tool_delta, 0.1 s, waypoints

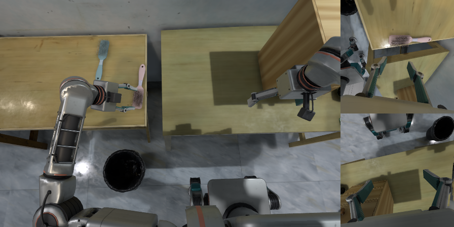R 338 622 211, 0 100 0, -100 0 -3, 144. L -155 761 277, 42 87 26, 15 -35 93, 65. Camera 1649, 0 96 27, 100 0 0

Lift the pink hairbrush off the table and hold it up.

R500500500500500500501 L500540546506508558500
